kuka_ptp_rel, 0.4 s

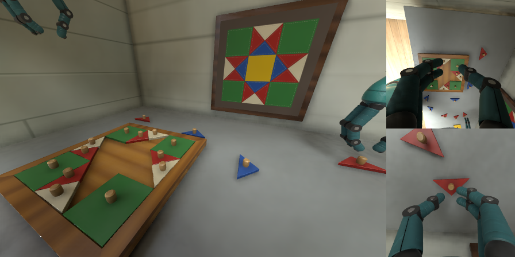R joints 98 54 -77 77 91 -82 -51, 588 -206 56, -1 -1 -100, -9 100 -1, 22, tips 0 -20 146, 12 19 147, -12 19 147. L joints 102 116 -65 96 -71 105 9, 375 529 303, 0 1 -100, 100 2 0, 29, tips 0 24 146, 12 -22 147, -12 -22 147. Torso joints 423. Base. Camera 184 41 209, 82 40 -41, 44 -90 0

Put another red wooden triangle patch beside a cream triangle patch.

R: PTP_REL {A1 -1.61, A2 0.07, A3 -2.10, A4 1.27, A5 -0.74, A6 3.24, A7 0.96}
R: GRIP(6.3)
R: SET_thumb({thumb_x 0.0, thumb_y 6.5, thumb_z 0.0})
R: SET_index({index_x 0.0, index_y -6.8, index_z 0.1})
R: SET_middle({middle_x 0.0, middle_y -7.2, middle_z 0.1})
L: PTP_REL {A1 -0.04, A2 0.03, A3 -0.04, A4 0.01, A5 0.01, A6 -0.06, A7 -0.04}
